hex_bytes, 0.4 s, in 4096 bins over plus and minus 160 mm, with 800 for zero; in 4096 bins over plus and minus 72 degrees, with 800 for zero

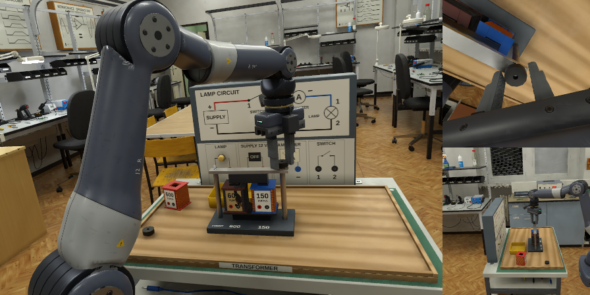R 117 257 733, 0 100 0, 85 0 53, 36. Camera 1294, -3 27 96, 99 10 0

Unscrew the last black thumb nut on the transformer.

8037F38017FD804478C4F
